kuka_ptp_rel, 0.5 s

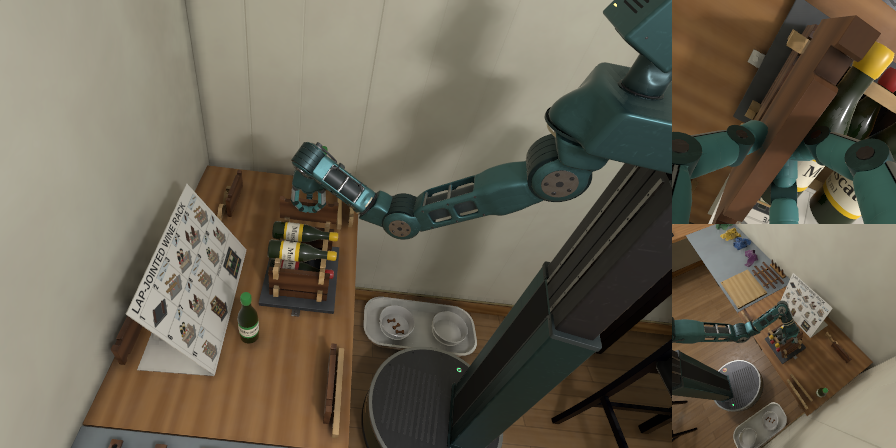R joints 1 42 76 -42 -103 -119, 598 -85 224, 0 -4 -100, -22 97 -4, 6, tips 0 -21 152, 6 3 148, -5 3 150. Torso joints 773. Base. Camera 359 739 1026, 13 -70 -71, -96 -28 10

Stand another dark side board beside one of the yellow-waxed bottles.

PTP_REL {A1 0.72, A2 -0.05, A3 -1.26, A4 1.97, A5 0.91, A6 1.01}
GRIP(21.6)
SET_thumb({thumb_x 0.0, thumb_y 0.0, thumb_z -1.0})
SET_index({index_x 2.0, index_y 0.0, index_z 1.5})
SET_middle({middle_x -2.0, middle_y -1.0, middle_z 1.0})
